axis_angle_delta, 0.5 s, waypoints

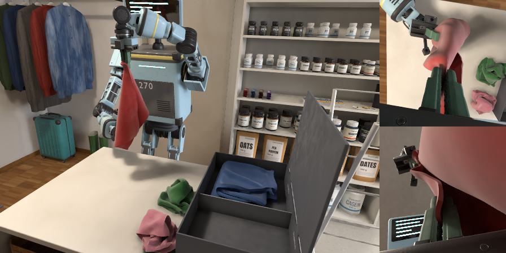R 430 38 1153, 7 39 92, 6 92 -39, 3. L 464 53 1327, -10 -1 -100, 8 100 -1, 6. Base. Camera 1453 667 1467, -90 -28 -35, -31 95 4

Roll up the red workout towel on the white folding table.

right position: 0.2 -2.2 0.2; rotation: -0.56 -0.52 -0.64 14.2; gripper: 0.0
left position: 0.2 0.4 -0.7; rotation: -0.14 0.44 0.89 13.3; gripper: 0.4
base: 0.0 0.0 0.0
